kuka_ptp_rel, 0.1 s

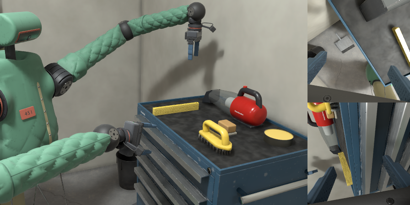R joints 90 54 -94 130 -125 18 -59, 663 1 123, 38 87 -31, -7 -31 -95, 84. L joints 151 66 -131 97 113 -103 25, 671 554 339, 0 0 -100, 0 -100 0, 110. Torso joints 524. Camera 1030 -963 606, -33 89 -32, 93 35 2

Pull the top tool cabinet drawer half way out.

R: PTP_REL {A1 -4.64, A2 -0.07, A3 3.08, A4 -0.14, A5 -4.90, A6 -0.42, A7 2.18}
R: GRIP(80.8)
L: PTP_REL {A1 -0.09, A2 0.15, A3 -0.08, A4 0.21, A5 -0.13, A6 0.18, A7 0.06}
SET_torso({t1 3.0})
